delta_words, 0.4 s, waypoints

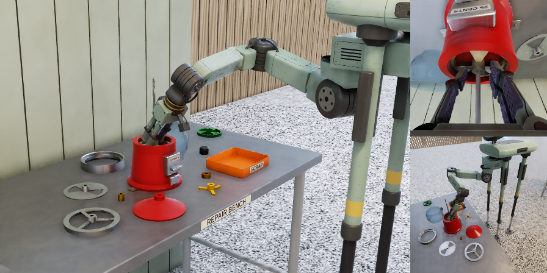R -143 501 1574, -41 82 41, -71 0 -71, 42. Base. Camera 645, 1 30 95, 100 -2 0

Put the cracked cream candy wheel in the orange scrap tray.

R tipaway 0 close 39 B500501500
